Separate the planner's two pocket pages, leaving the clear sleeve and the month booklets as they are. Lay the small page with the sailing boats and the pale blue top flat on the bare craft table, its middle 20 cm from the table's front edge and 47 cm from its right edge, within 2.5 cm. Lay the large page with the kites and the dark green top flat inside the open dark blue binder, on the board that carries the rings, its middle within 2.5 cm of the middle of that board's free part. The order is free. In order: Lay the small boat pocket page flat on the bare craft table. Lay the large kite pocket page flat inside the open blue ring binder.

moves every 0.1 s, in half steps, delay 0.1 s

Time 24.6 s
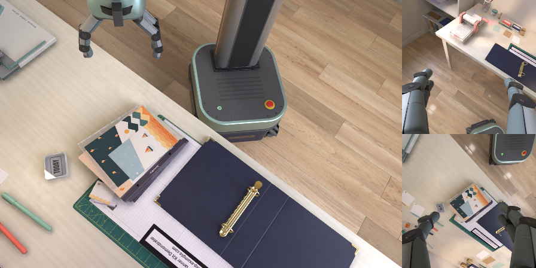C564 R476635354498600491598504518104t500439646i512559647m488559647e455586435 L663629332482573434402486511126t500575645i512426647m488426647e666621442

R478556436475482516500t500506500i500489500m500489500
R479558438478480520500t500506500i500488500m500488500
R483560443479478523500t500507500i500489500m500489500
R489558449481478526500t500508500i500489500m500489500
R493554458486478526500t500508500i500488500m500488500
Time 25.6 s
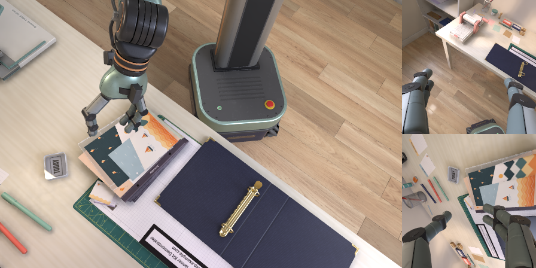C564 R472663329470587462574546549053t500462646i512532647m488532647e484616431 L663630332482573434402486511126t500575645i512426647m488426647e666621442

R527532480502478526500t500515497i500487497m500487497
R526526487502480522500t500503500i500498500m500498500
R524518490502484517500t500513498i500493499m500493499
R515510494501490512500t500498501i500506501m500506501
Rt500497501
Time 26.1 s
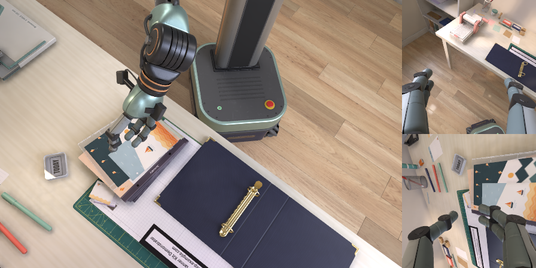C564 R478669325461582458556557560033t500474644i512524646m488524646e496621429 L664630332482573434402486511126t500575645i512426647m488426647e666621442

R501500503500498500500
hold
R499498502500500500500
hold
hold
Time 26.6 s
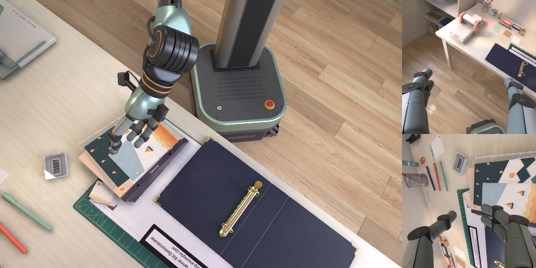C564 R478669325461582458555557560044t500469646i512530646m488530646e496621429 L663629332482573434402486511126t500575645i512426647m488426647e666621442

R495504497
R486516488501500498500
R475532475505502496500
R464546462506502494500
R459556457507502492500
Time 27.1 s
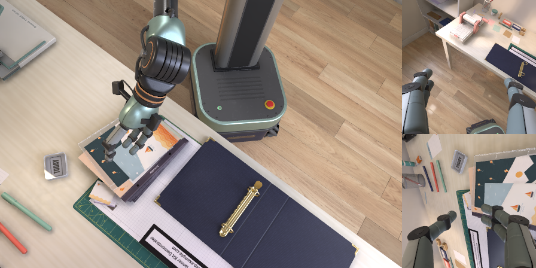C564 R473676319463584460557554561044t500469646i512530646m488530646e497618422 L663629332482573434402486511126t500575645i512426647m488426647e666621442

R462558461506504494500
R473550474505502496500
R486542488
R495528497
R501510503
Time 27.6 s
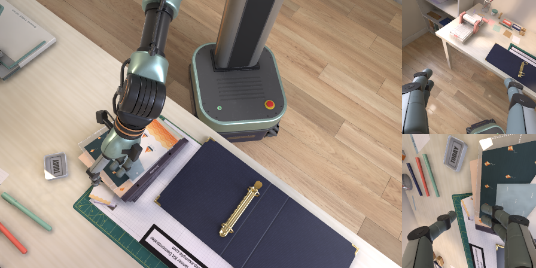C564 R467689313465587464560550563044t500468646i512530646m488530646e500612408 L663630332482573434402486511126t500575645i512426647m488426647e666621442

hold
hold
R501498503
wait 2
R500496504
hold
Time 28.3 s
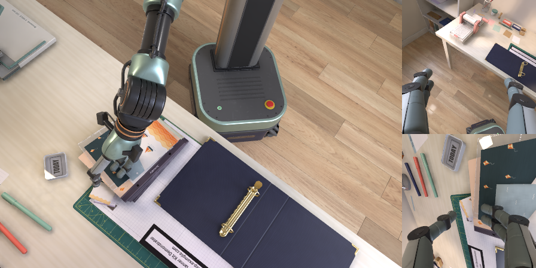C564 R468689313465587464560550563044t500468646i512530646m488530646e500612409 L663630332482573434402486511126t500575645i512426647m488426647e666621442

hold
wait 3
R501500503
R501502503
R502502501
R502502501
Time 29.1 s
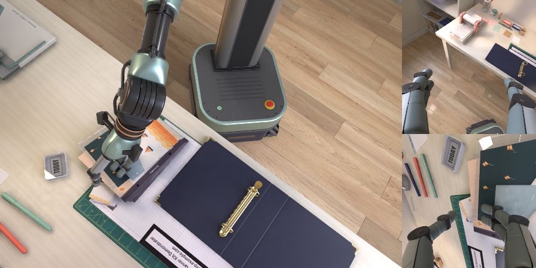C564 R467690313465587464560550563044t500468646i512530646m488530646e500612408 L663629332482573434402486511126t500575645i512426647m488426647e666621442

R501502503
R500502504
R501502503
R501502503
R501502503
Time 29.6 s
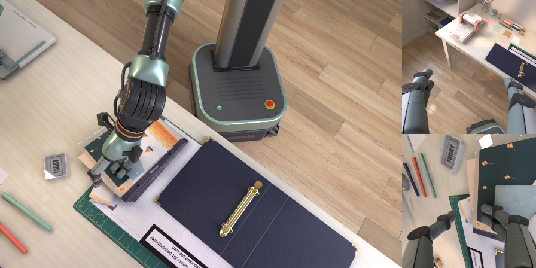C564 R467691313465587464560550563044t500468646i512530646m488530646e501611408 L663629332482573434402486511126t500575645i512426647m488426647e666621442

R501502503
R501496503
Ri500501501m500501501
hold
R499498502i500501500m500501500
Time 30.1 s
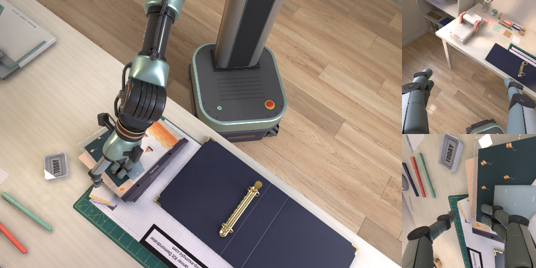C564 R467691313465587464560550563044t500468646i512530647m488530647e501611408 L663630332482573434402486511126t500575645i512426647m488426647e666621442

hold
hold
R509498509
R516498518
R520498522
R521498525
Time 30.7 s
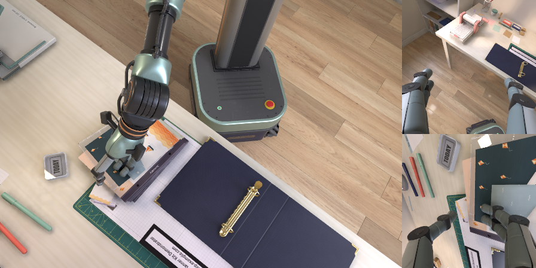C564 R470691316465587464560550563045t500468646i512530646m488530646e501614412 L663630332482573434402486511126t500575645i512426647m488426647e666621442

R522498523
R520498522
R520498522
R520498522
R520498522
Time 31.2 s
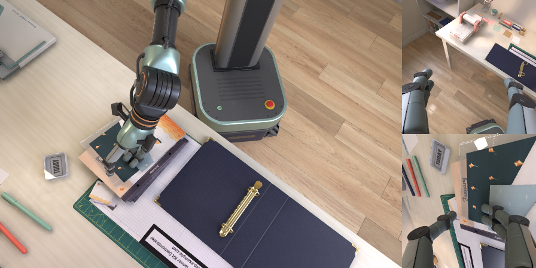C564 R475691321465587464560550563045t500468646i512530646m488530646e501618419 L663630332482573434402486511126t500575645i512426647m488426647e666621442

R520498522
R519498519
R517498518
R511498513
hold
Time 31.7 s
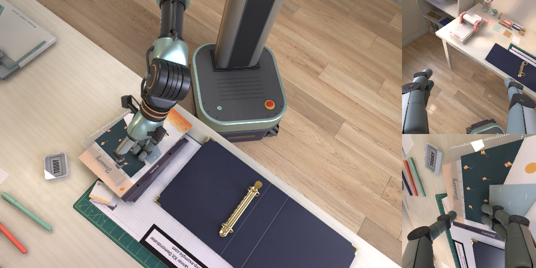C564 R479691325465587464560550563045t500468646i512530646m488530646e502621424 L664629332482573434402486511126t500575645i512426647m488426647e666621442

hold
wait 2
R503486506t500509500i500492500m500492500
R513476514499500502500t500504499i500498500m500498500
R528480531496500503500t500515496i500489498m500489498
R545492552494500506500t500526490i500480494m500480494
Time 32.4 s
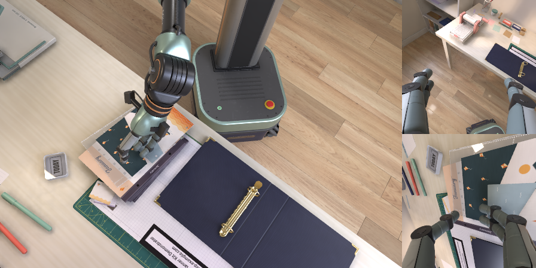C564 R482688328465586463559551562033t500476645i512525646m488525646e502623429 L663630332482573434402486511126t500575645i512426647m488426647e666621442

R560500569492498507500t500503501i500496501m500496501
R572500580491498509500t500494503i500502502m500502502
R575500584491498509500t500502501i500496500m500497500
R577500585491498509500t500496502i500501501m500501501
R575502584491498509500
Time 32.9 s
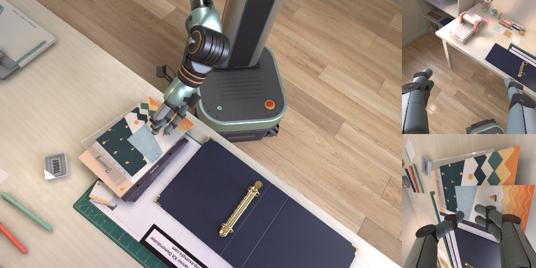C564 R501688350459580455554561558015t500484644i512516646m488516646e512630452 L664629332482573434402486511126t500575645i512426647m488426647e666621442

R571506579491498509500
R553522561493498508500
R531540535495498504500
R504542505
R484530484
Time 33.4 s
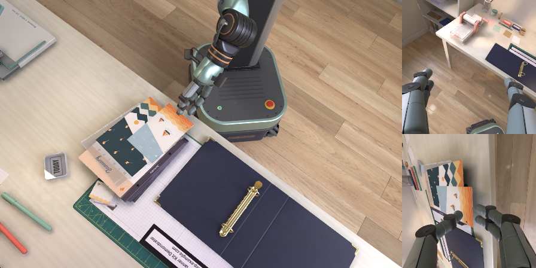C564 R510695361456576451550565556022t500480646i512519647m488519647e525630465 L664630332482573434402486511126t500575645i512426647m488426647e666621442

R472514471
R474504477500500500500
R485496485
hold
hold
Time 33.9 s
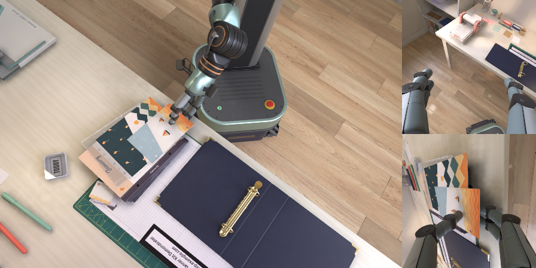C564 R506697355456576451550565556022t500480646i512519647m488519647e521630460 L664629332482573434402486511126t500575645i512426647m488426647e666621442

R499498502
Rt500504500i500496500m500496500
Rt500505500i500495500m500495500
R501498503t500505500i500495500m500495500
Rt500505500i500495500m500495500
Rt500505500i500495500m500495500
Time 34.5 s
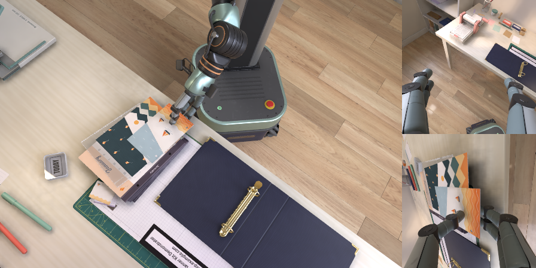C564 R506696356456576451550565556012t500485646i512514647m488514647e521630460 L664630332482573434402486511126t500575645i512426647m488426647e666621442

Rt500505500i500495500m500495500
Rt500501500i500494500m500495500
Rt500502499i500498499m500498499
Rt500506497i500497498m500497498
Rt500510495i500496497m500495497
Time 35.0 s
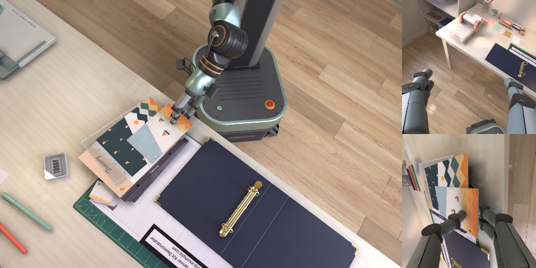C564 R506696356456575451550566556006t500487646i512510647m488510647e521630460 L664630332482573434402486511126t500575645i512426647m488426647e666621442

Rt500510496i500494498
Rt500508497i500494498m500494498
R501500503
hold
R503498504
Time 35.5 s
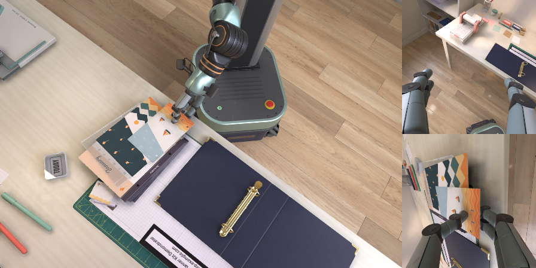C564 R506696356456575451550566556003t500490645i512510646m488510646e521630460 L664630332482573434402486511126t500575645i512426647m488426647e666621442

hold
R500498504
hold
R499498502
R500486500499500502500
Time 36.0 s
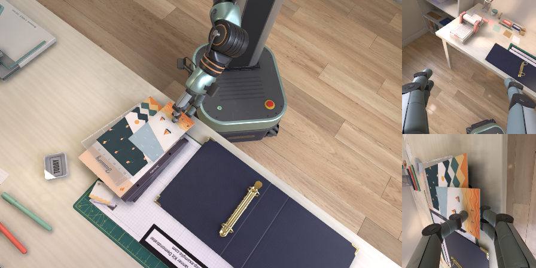C564 R506696356456575451550566556003t500490645i512510646m488509646e521630461 L664630332482573434402486511126t500575645i512426647m488426647e666621442

R498472499496500503500
R496458498495500504500
R493448496493500505500i500494498m500494498
R488438489491500509500
R482430483490500510500
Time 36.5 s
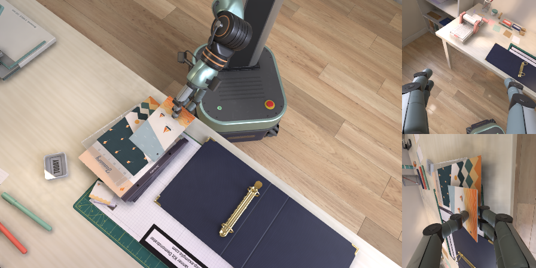C564 R504684354452570447546572552000t500492644i512507646m488507646e521630463 L664629332482573434402486511126t500575645i512426647m488426647e666621442

R479430480490500510500t500506498i500495498
R479434480491500509500
R484438487
R492448493
R498466499t500506497
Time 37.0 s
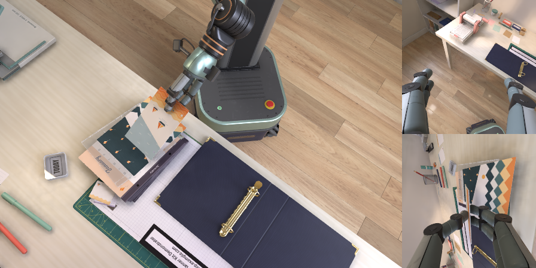C564 R501668350449565443543576549000t500492645i512506646m488506646e518630462 L664630332482573434402486511126t500575645i512426647m488426647e666621442

R499488502
R499498502497500501500
hold
hold
R485498506
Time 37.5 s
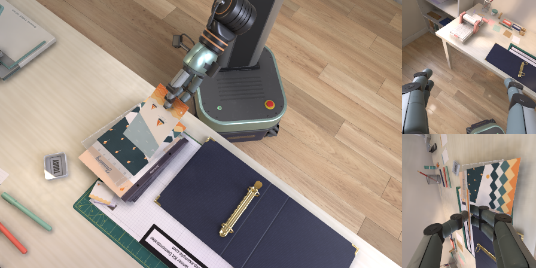C564 R501668350449564443543577548000t500492644i512507646m488506646e518630462 L664630332482573434402486511126t500575645i512426647m488426647e666621442

R467500510
R446500516
R430502519
R414504524
R403504527500498500500
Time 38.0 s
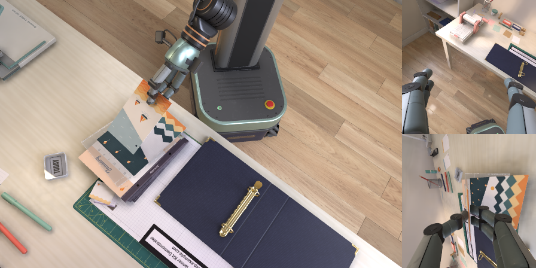C564 R486669353449564443543577548000t500492644i512507646m488506646e500626465 L664630332482573434402486511126t500575645i512426647m488426647e666621442

R398502529
R396502528
R393504529500498500500
R393504529
R395504530
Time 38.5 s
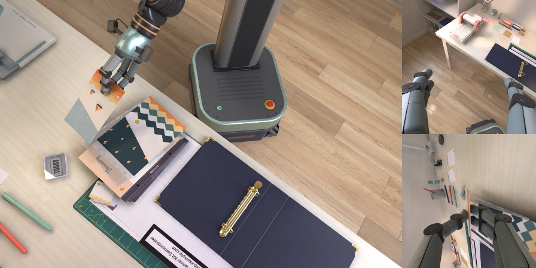C564 R459670360450564442542577549000t500492644i512507646m488506646e468607467 L663629332482573434402486511126t500575645i512426647m488426647e666621442

R400506530
R418530529503500499500
R446556528505498498500
R482574529507500495500
R508580527509500491500
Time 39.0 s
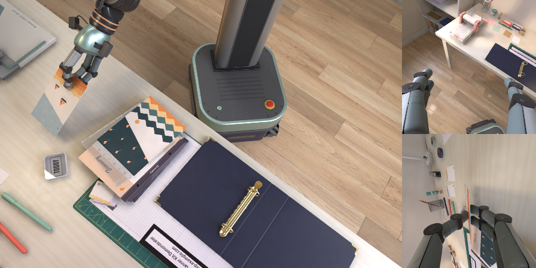C564 R442683367452568444544573552000t500492644i512507646m488506646e462600467 L663629332482573434402486511126t500575645i512426647m488426647e666621442

R520574522510500490500
R517564518512500491500
R511552513509500491500
R507538508507500492500
R504520505t500506498m500494497
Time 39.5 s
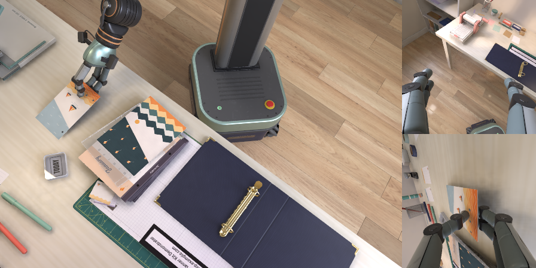C564 R445697370457575449549566557000t500492644i512508646m488508646e470609466 L663629332482573434402486511126t500575645i512426647m488426647e666621442

R503506504503500499500
R501498503
Rt500505498i500493497m500492497
hold
hold
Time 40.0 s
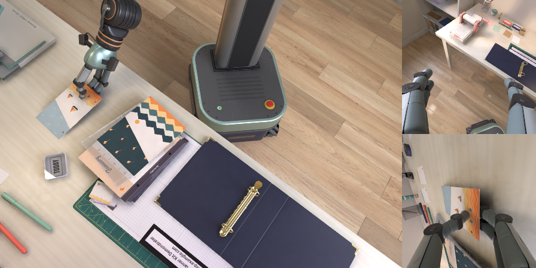C564 R445698370458576450549565558000t500492644i512508647m488508647e471609466 L663629332482573434402486511126t500575645i512426647m488426647e666621442

R498496499t500502499i500496498m500496498
R496494498t500501500i500500501m500501500
R497492496501500498500t500499500i500502500m500502500
R499494497504500497500t500497500i500503500m500503500
R498494499508500493500t500495500i500503499m500503499
R498494499513500489500t500490500i500508499m500508499
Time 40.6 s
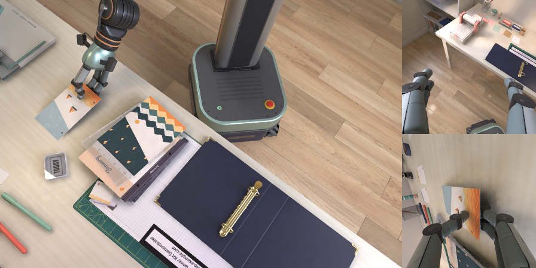C564 R444697370459578452550563560005t500490644i512512647m488512647e469608465 L663629332482573434402486511126t500575645i512426647m488426647e666621442

R496492498515500485500t500483501i500515500m500515500
R498494499518500484500t500477501i500522500m500522500
R497496501518500484500t500479501i500520500m500520500
R498496499518500484500
R498498499517500486500i500507500m500507500
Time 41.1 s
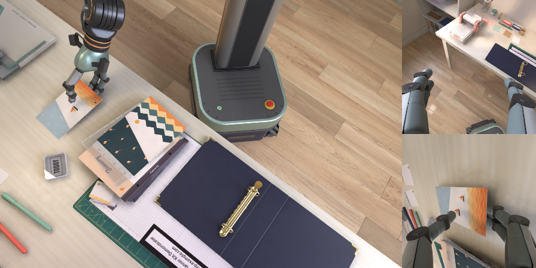C564 R444696369470589465558546568054t500463646i512534646m488534646e465605459 L663629332482573434402486511126t500575645i512426647m488426647e666621442

R498500499517500486500i500505500m500505500
R498500499516500488500i500504500
R498498499514500487500i500504500m500504500
R498498499513500489500i500502500m500501500
R496498498513500489500i500500501
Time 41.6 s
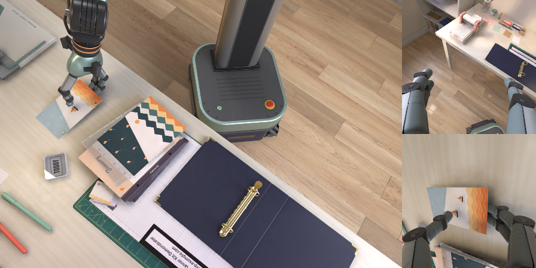C564 R443697369481595477562530573061t500461646i512539646m488539646e465605452 L663629332482573434402486511126t500575645i512426647m488426647e666621442

R497500496512500491500i500499500
R497500496510500490500m500499500
R499498497509500491500
R498498499507500495500
R504498505504500497500
